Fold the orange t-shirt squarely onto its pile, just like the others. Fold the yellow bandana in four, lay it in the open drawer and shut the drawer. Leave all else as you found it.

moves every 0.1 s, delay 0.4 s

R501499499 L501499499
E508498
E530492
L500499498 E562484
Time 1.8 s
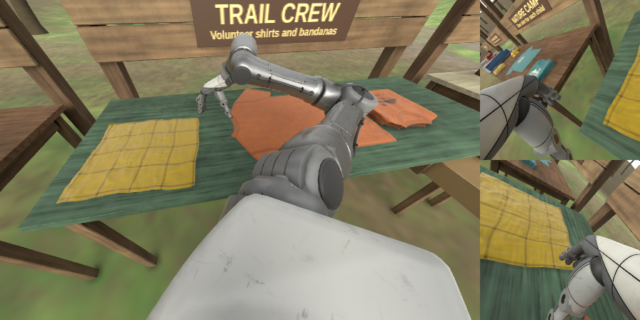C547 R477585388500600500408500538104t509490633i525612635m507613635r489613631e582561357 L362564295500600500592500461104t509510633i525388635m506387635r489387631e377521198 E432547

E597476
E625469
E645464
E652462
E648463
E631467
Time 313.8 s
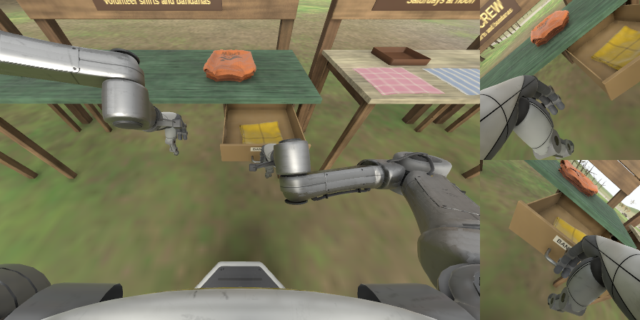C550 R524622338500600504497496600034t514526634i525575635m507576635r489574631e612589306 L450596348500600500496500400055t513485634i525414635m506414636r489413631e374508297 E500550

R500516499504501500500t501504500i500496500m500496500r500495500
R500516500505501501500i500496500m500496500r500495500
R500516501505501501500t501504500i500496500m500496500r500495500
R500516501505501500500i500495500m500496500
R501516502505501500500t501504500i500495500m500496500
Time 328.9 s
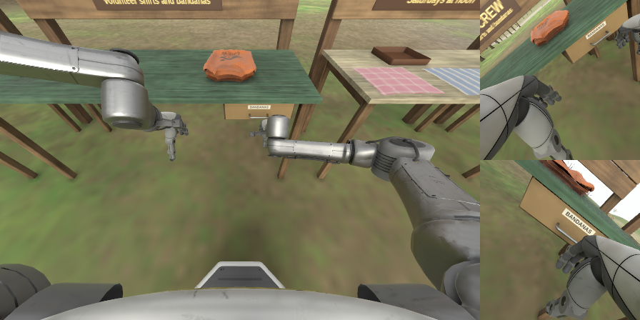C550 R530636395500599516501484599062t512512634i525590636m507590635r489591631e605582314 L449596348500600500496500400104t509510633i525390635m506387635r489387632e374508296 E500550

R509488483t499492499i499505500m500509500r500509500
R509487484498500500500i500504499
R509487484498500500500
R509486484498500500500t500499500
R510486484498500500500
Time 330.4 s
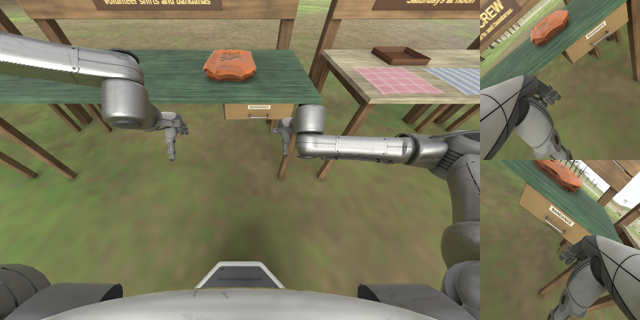C550 R545616369499600506500494600104t509490633i525613635m507613635r488613632e627565302 L449596348500600500496500400104t509510633i525387635m506387635r489387632e374508296 E500550

R511483487
R511483487498500500500
R512483488
R511484489498500500500
R509486491
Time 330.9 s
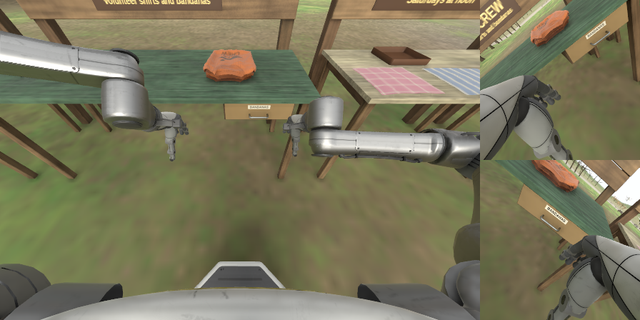C550 R550608362500600503501497600104t509490633i525613635m507613635r488613632e633559297 L449596348500600500496500400104t509510633i525387635m506387635r489387632e374508296 E500550

R507489493e505487494
R505492495
hold
R501498498
hold
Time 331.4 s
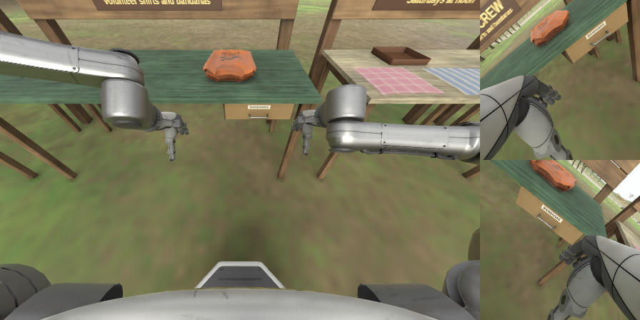C550 R555601357500600501500499600104t509490633i525613635m507613635r488613632e637553292 L449596348500600500496500400104t509510633i525387635m506387635r489387632e374508297 E500550

hold
hold
hold
hold
hold
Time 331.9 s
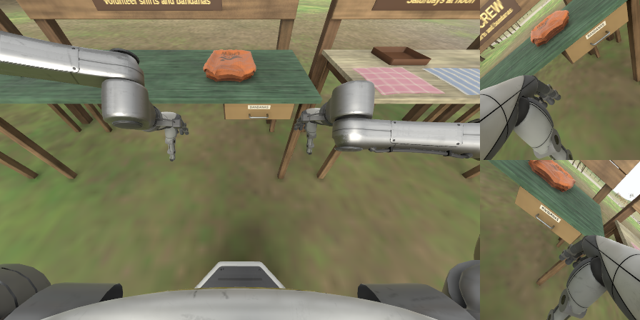C550 R557599356500600501501499600104t509490633i525613635m507613635r488613632e638550290 L449596348500600500496500400104t509510633i525387635m506387635r489387632e374508297 E500550

hold
hold
hold
hold
hold
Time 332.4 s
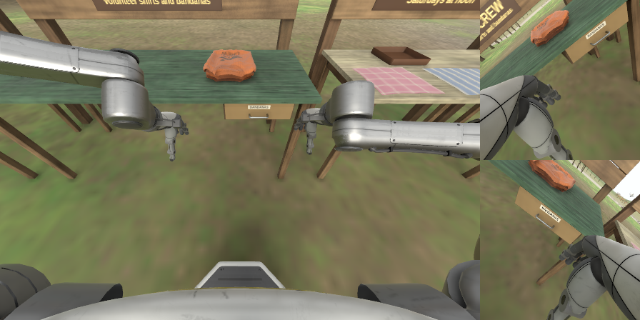C550 R557599356500600500501500600104t509490633i525613635m507613635r488613632e638550290 L449596348500600500496500400104t509510633i525387635m506387635r489387632e374508297 E500550

done
